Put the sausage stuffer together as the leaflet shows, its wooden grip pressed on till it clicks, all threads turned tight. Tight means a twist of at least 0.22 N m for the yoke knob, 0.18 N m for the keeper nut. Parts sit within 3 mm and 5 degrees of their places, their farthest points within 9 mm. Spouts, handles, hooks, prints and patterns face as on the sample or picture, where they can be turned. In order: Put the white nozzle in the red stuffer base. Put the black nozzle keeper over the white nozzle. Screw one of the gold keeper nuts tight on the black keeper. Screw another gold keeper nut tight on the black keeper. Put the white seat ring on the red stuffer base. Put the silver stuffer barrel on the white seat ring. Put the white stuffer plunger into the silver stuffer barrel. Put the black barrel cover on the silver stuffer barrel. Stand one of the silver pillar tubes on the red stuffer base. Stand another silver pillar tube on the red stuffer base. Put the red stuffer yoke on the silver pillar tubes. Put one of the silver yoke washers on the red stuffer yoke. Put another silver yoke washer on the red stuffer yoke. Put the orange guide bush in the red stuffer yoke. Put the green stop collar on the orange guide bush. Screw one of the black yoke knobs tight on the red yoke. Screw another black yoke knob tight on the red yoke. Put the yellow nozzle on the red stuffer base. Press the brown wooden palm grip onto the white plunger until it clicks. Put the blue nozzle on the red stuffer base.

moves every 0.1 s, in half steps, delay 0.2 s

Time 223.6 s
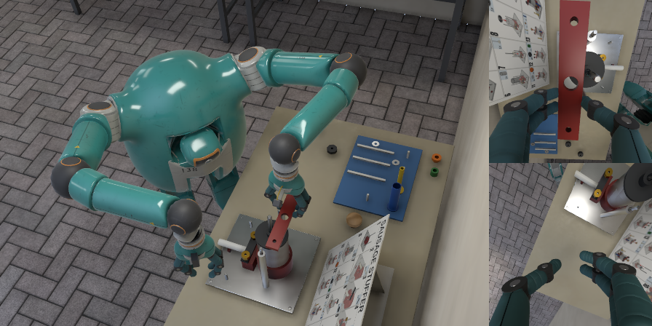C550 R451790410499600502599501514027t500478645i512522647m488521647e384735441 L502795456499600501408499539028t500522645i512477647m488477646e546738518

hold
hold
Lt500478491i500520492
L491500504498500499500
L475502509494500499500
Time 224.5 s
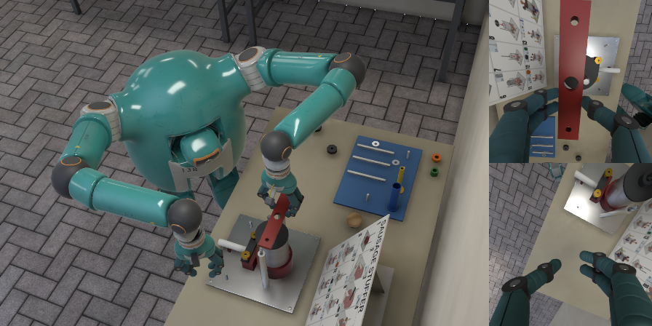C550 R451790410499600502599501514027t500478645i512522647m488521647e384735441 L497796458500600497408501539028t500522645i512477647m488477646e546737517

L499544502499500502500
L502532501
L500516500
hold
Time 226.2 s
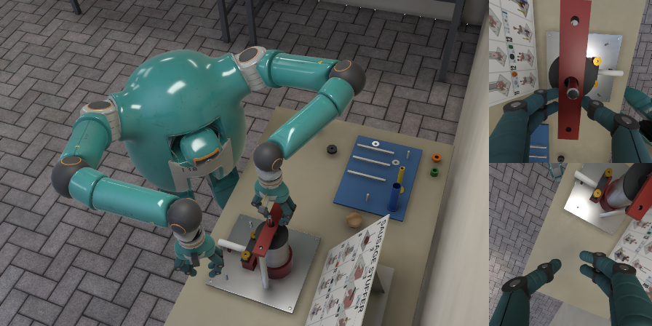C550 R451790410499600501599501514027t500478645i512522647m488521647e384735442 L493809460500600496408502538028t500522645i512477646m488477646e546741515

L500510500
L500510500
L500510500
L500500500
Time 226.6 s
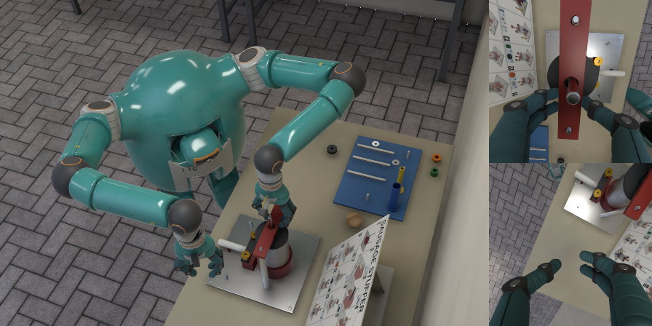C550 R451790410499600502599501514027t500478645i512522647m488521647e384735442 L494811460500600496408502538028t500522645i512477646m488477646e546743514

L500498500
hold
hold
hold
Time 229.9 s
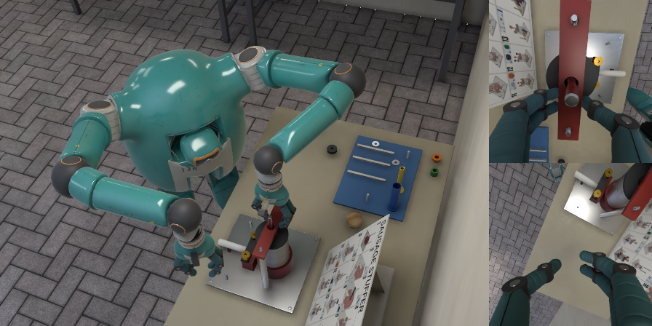C550 R451790411499600502599501514027t500478645i512522647m488521647e384735442 L493812460500600496408502539028t500522645i512477646m488477646e546743514

hold
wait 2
L500498500500502500500
L500496500
hold
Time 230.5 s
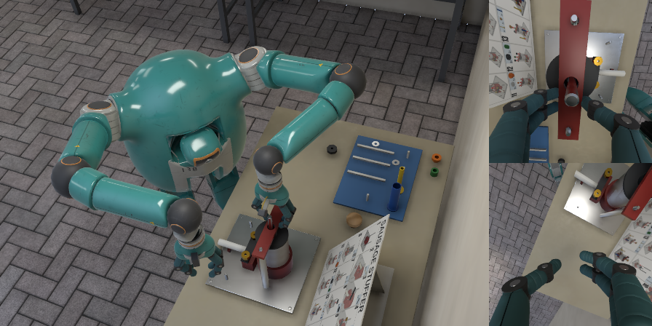C550 R451790410499600502599501514027t500478645i512522647m488521647e384735442 L493812460500600496408502539028t500522645i512477646m488477646e546743514

L499498497500500500500
L498502499
L498506499
L500510500
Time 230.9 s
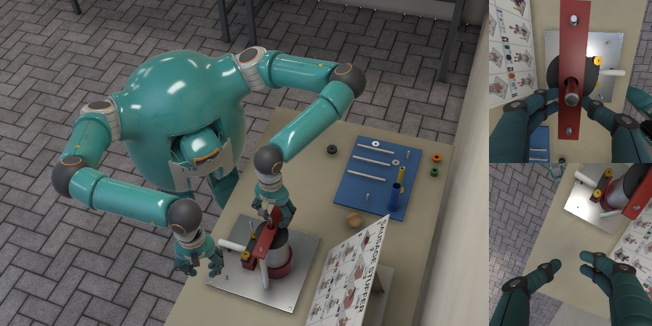C550 R451790410499600502599501514027t500478645i512522647m488521647e384735442 L493811460500600497408502539028t500522645i512477646m488477646e546743514

L500512500
L500498500
R501500498 Lt500479492m500519493
hold
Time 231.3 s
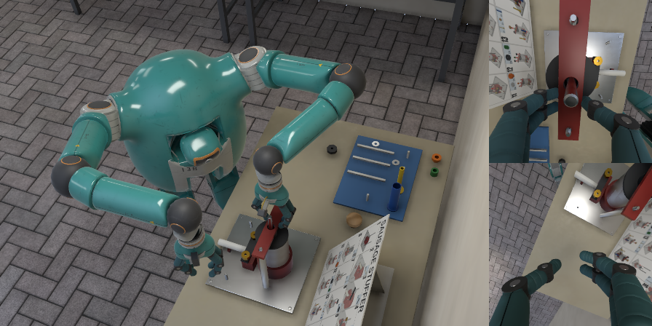C550 R451790411499600502599501514027t500478645i512522647m488521647e384735442 L493812460500600496408502539028t500522645i512477646m488477646e546743514

hold
hold
hold
L499496497
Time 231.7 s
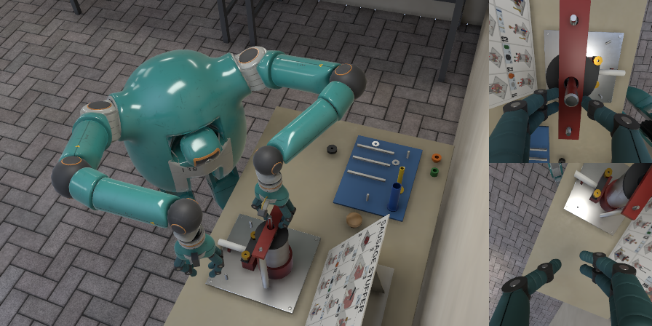C550 R451790410499600502599501514027t500478645i512522647m488521647e384735442 L493812460500600496408502539028t500523645i512477646m488478646e546743514

L500492496
L500492496
L499494497
hold
hold
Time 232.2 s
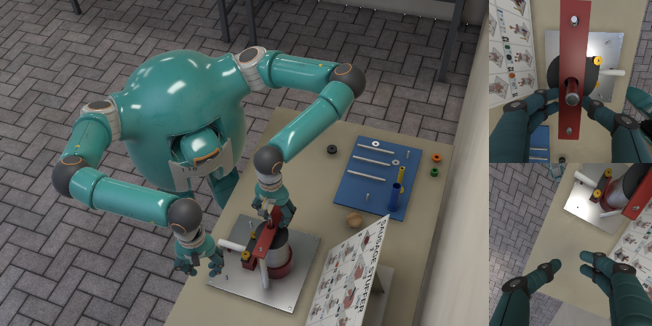C550 R451790410499600502599501514027t500478645i512522647m488521647e384735442 L493811460500600497408502539028t500523645i512478646m488478646e546743514

hold
L499498497499498502500
L499500497498498504500
L499504497
L497508496
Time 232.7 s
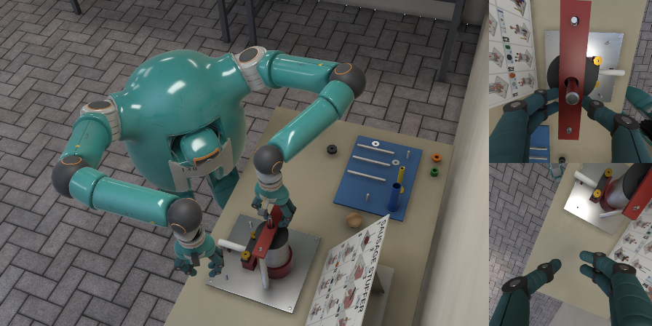C550 R451790410499600502599501514027t500478645i512522647m488521647e384735442 L493811460500600497408501539028t500523645i512478646m488478646e546743514

L497510496
L497512496
L499500497
L499494497
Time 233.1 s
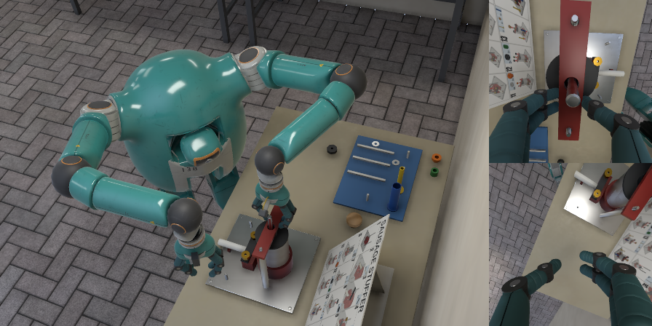C550 R451790410499600502599501514027t500478645i512522647m488521647e384735442 L493812460499600496408501539028t500523645i512478646m488478646e546744514

hold
hold
hold
hold
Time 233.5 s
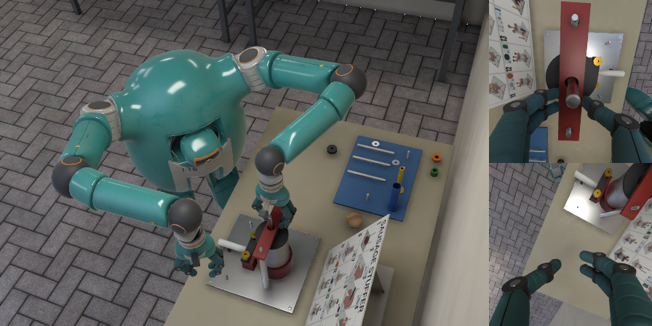C550 R451790410499600502599501514027t500478645i512522647m488521647e384735442 L493812460499600496408501539028t500523645i512478646m488478646e546744514

L499506497
L499512497499502502500t500477491m500517494
L500510496
L500504496500500500500
hold
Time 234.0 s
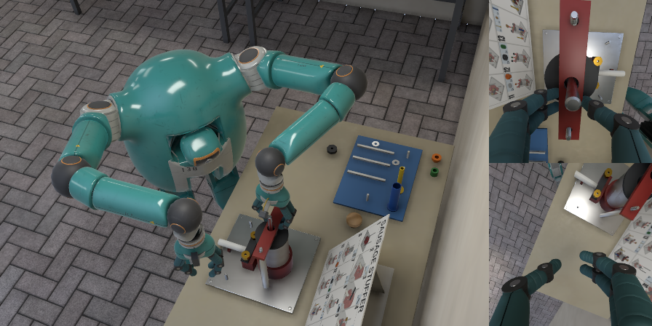C550 R451790410499600502599501514027t500478645i512522647m488521647e384735442 L493814460498600496408500539028t500523645i512478646m488478646e547745514

L497498496
L500500500
hold
hold
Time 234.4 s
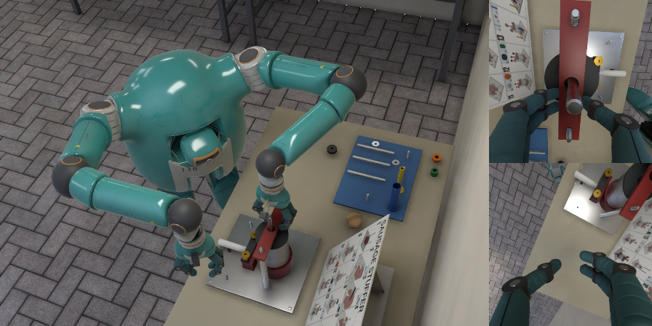C550 R451790410499600502599501514027t500478645i512522647m488521647e384735442 L493814460499600497408500539028t500523645i512478646m488478646e547745514

hold
L499498497t500481493i500516494m500515495
L497498496t500492497i500507498m500506498
Lt500501500i500499500m500499500
L497494496t500502500i500498500m500498500
L497476496t500503500i500497500m500497500
L500454500t500503500i500497500m500497500
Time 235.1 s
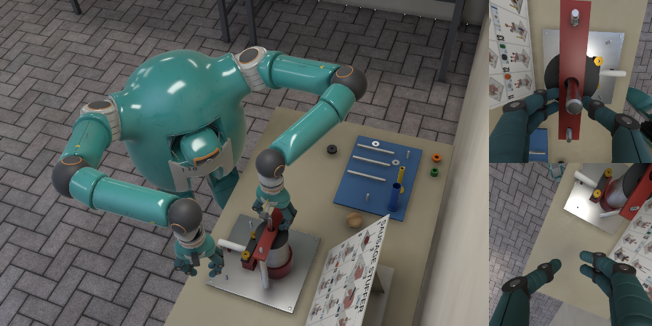C550 R451790410499600502599501514027t500478645i512522647m488521647e384735442 L493814460499600497408500539030t500524645i512477646m488477646e547745514

L502432501t500504500i500497500m500497500
L499422502i500497500
L499430502m500498500
L500450500
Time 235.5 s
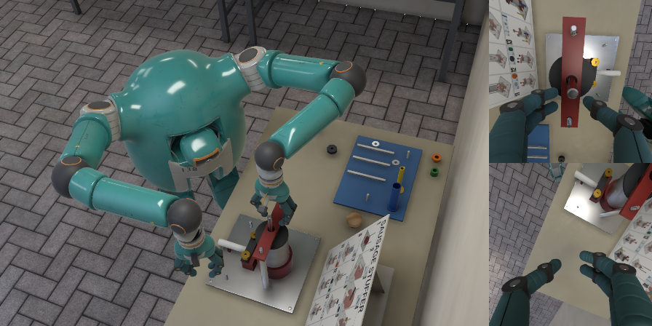C550 R451790410499600502599501514027t500478645i512522647m488521647e384735442 L493805459499600496408500539037t500528646i512473646m488473646e546741515

L500474500m500499501
hold
hold
Lt500501500
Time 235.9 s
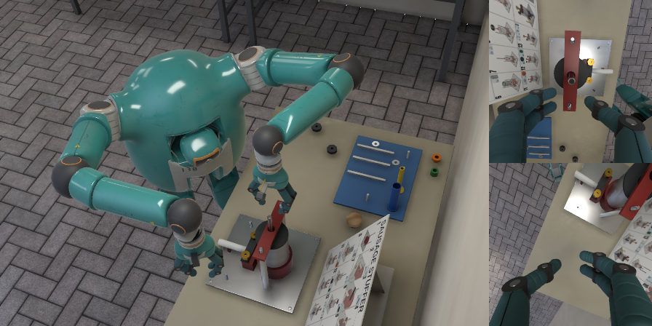C550 R451790410499600502599501514027t500478645i512522647m488521647e384735442 L493793459499600496408500539041t500530646i512471646m488471646e545737516

Lt500507502i500493502m500493501
Lt500518504i500479504m500479503
Lt500534502i500469502m500469502
Lt500538497i500464498m500463498
Lt500526496i500474496
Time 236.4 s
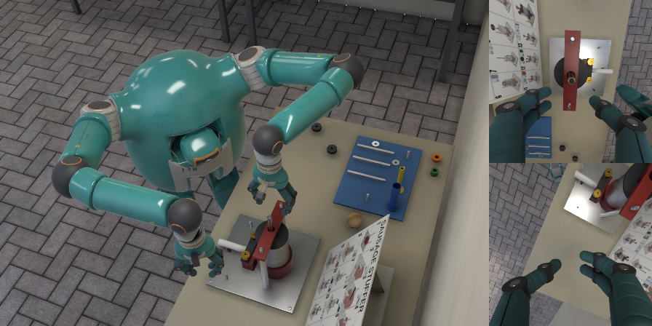C550 R451790410499600502599501514027t500478645i512522647m488521647e384735442 L493793459499600496408500539067t500542649i512458650m488458650e545737516

hold
Lt500505499
hold
Lt500501500i500499500
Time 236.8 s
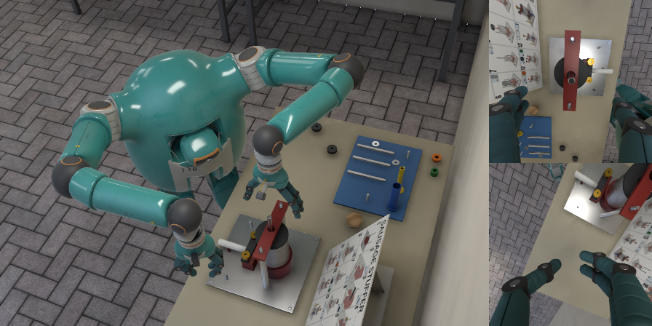C550 R451790410499600502599501514027t500478645i512522647m488521647e384735442 L493793459499600496408500539126t500574646i512427647m488427647e545737516

L504500502t500495500i500505500m500504500
L524500519t500487500i500513500m500512500
L548500539i500512500e535496554
L568500556502500501500t500490499i500511499m500510499
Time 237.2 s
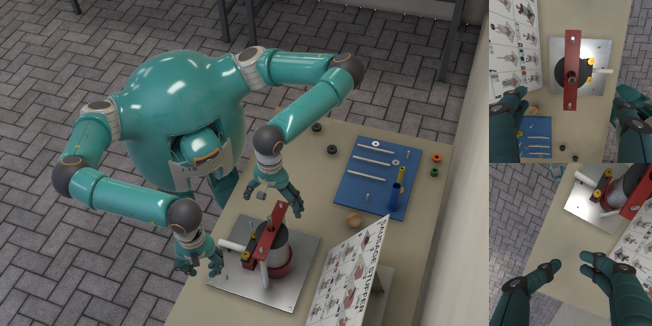C550 R451790410499600502599501514027t500478645i512522647m488521647e384735442 L494793460499600496408500539125t500572646i512430647m488430647e545737517

L577498568t500493500i500512500m500510500
L583498571t500494500i500512500m500511500
L583500571t500494500i500513499m500512500
L581502570t500494499i500512494m500511498
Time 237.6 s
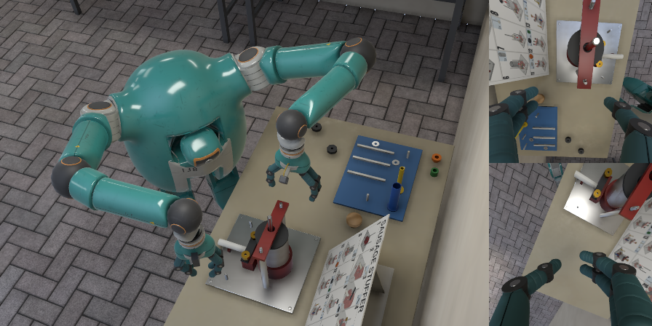C550 R451790410499600502599501514027t500478645i512522647m488521647e384735442 L509793472498600497408500539096t500559646i512446646m488444647e554738531

L582500568t500493500i500513489m500511493e519506598
L584500569503500499500t500492500i500513486m500512487e510504598
L583500571t500491497i500511490m500512486
L583502571t500490493i500510495m500511491
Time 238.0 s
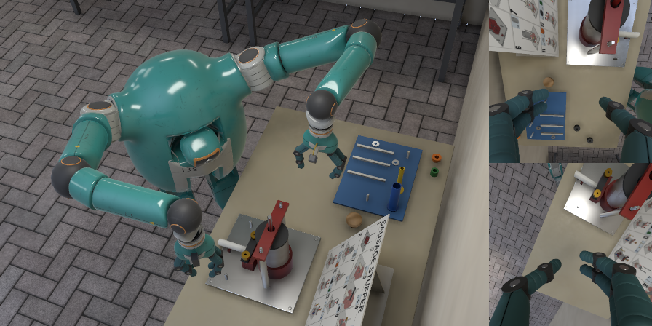C550 R451790410499600502599501514027t500478645i512522647m488521647e384735442 L528793487499600497408500539072t500551646i512464638m488460642e561740554

L582500568t500490490i500508498m500511496
L582502568501498498500t500487487
L581506570t500489491
L579518569503500499500t500492495i500501500
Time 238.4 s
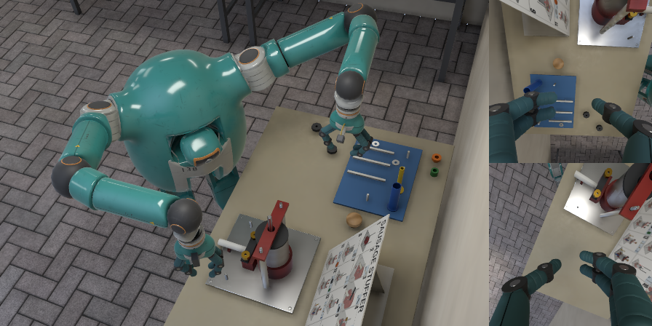C550 R451790410499600502599501514027t500478645i512522647m488521647e384735442 L546793503499600497408500539045t500537637i512476631m488474631e561742575

L577534565t500495498
L570554557501500498500t500495499
L563568551502500496500
L555580547e490510528
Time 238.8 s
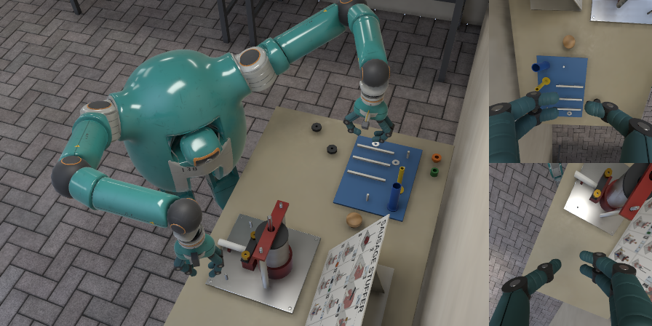C550 R451790410499600502599501514027t500478645i512522647m488521647e384735442 L564799517499600498408500539033t500527629i512477630m488477631e557744591

L548586541
L544588537
L543590538501500498500
L545588539
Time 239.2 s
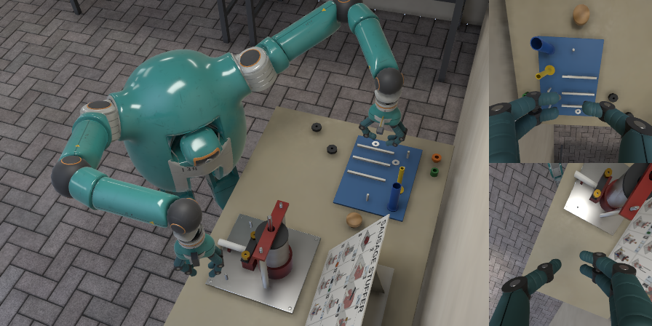C550 R451790410499600502599501514027t500478645i512522647m488521647e384735442 L576817526500600499408500539030t500524629i512477630m488477631e555746597

L545588539501500498500
L545590539
L544588537501500498500
L539574534
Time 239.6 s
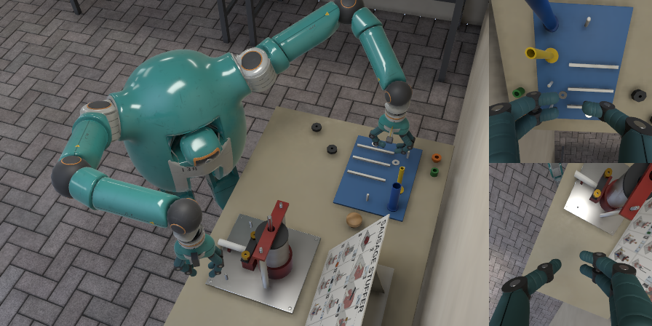C550 R451790410499600502599501514027t500478645i512522647m488521647e384735442 L586837535500600500408500539030t500524629i512477630m488477631e555747596

L531558527
L517534516
L505510503501500498500
hold
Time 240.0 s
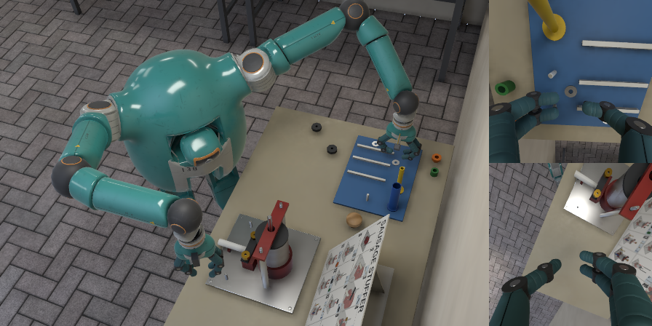C550 R451790410499600502599501514027t500478645i512522647m488521647e384735442 L593852541500600500408500539030t500524629i512477630m488477631e559749591

hold
L500500500
hold
L497510501499500502500
L496526500500504504500
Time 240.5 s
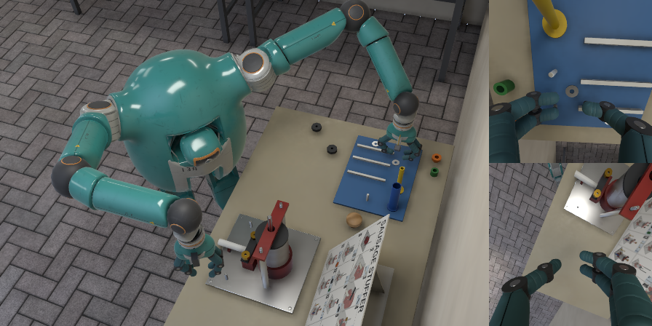C550 R451790410499600502599501514027t500478645i512522647m488521647e384735442 L594853541501600501408501539030t500524629i512477630m488477631e559749590

L496536498502506505500
L498536499
L498530499501502503500
L499524502499500502500
